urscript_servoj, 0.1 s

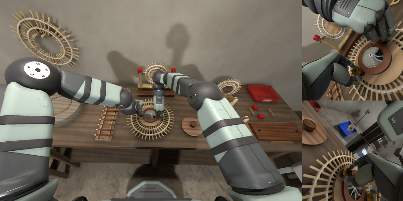R joints 102 -10 14 46 -24 -92 -137, 504 -51 83, 0 0 -100, -100 3 0, 16, tips 14 19 104, 13 57 105, 5 38 53, -8 35 48. L joints 118 13 45 110 40 22 -9, 512 63 80, -1 0 -100, -99 17 1, 15, tips 11 -20 104, 14 -58 105, 6 -38 53, -8 -35 48. Torso joints 770. Base. Head 0 50. Camera 133 0 648, 63 0 -77, 0 -100 0
servoj([1.7873, -0.1784, 0.2469, 0.7972, -0.4253, -1.6096, -2.3907]) # right
rq_move(205) # right
set_thumb([0.014, 0.019, 0.104]) # right
set_index([0.013, 0.057, 0.105]) # right
set_middle([0.005, 0.038, 0.053]) # right
set_ring([-0.008, 0.035, 0.048]) # right
servoj([2.0634, 0.2238, 0.7788, 1.9218, 0.7045, 0.3881, -0.1510]) # left
rq_move(207) # left
set_thumb([0.011, -0.020, 0.104]) # left
set_index([0.014, -0.058, 0.105]) # left
set_middle([0.006, -0.038, 0.053]) # left
set_ring([-0.008, -0.035, 0.048]) # left
set_torso([0.770])
set_base([0.000, 0.000, 0.0000])
set_head([-0.0007, 0.8788])

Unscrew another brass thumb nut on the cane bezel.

servoj([1.7870, -0.1708, 0.2550, 0.7996, -0.4164, -1.6044, -2.3794]) # right
rq_move(195) # right
set_thumb([0.014, 0.017, 0.104]) # right
set_index([0.013, 0.060, 0.105]) # right
set_middle([0.005, 0.037, 0.054]) # right
servoj([2.0645, 0.2314, 0.7749, 1.9224, 0.6888, 0.3854, -0.1776]) # left
rq_move(196) # left
set_thumb([0.012, -0.018, 0.104]) # left
set_index([0.014, -0.059, 0.105]) # left
set_middle([0.006, -0.038, 0.055]) # left
set_ring([-0.008, -0.035, 0.049]) # left
set_base([0.000, 0.000, -0.0003])
